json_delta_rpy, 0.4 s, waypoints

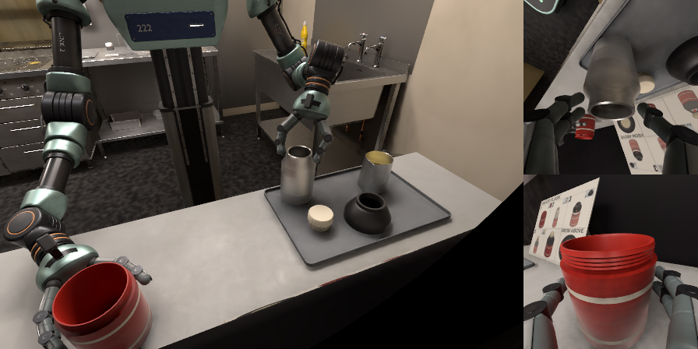R 700 -191 62, 80 58 -14, 59 -81 0, 117, tips 0 -68 145, 12 67 147, -12 67 147. L 481 233 141, 41 -42 -81, 72 69 1, 74, tips 0 46 145, 12 -44 147, -12 -44 147. Base. Camera 975 -17 462, -78 24 -58, 31 95 -1

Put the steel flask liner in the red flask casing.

{"right": {"position": {"x": -0.1, "y": 0.2, "z": -0.8}, "rotation": {"roll": 0.0, "pitch": 0.1, "yaw": 0.0}, "grip": 0.75, "thumb": {"thumb_x": 0.0, "thumb_y": 13.0, "thumb_z": 0.0}, "index": {"index_x": 0.0, "index_y": -12.0, "index_z": 0.0}, "middle": {"middle_x": 0.0, "middle_y": -12.0, "middle_z": 0.0}}, "left": {"position": {"x": -0.1, "y": 0.0, "z": 0.0}, "grip": 0.41, "thumb": {"thumb_x": 0.0, "thumb_y": -12.0, "thumb_z": 0.0}, "index": {"index_x": 0.0, "index_y": 12.0, "index_z": 0.0}, "middle": {"middle_x": 0.0, "middle_y": 12.0, "middle_z": 0.0}}, "base": {"forward": 0.0, "left": -0.2, "turn_left": 0.0}}
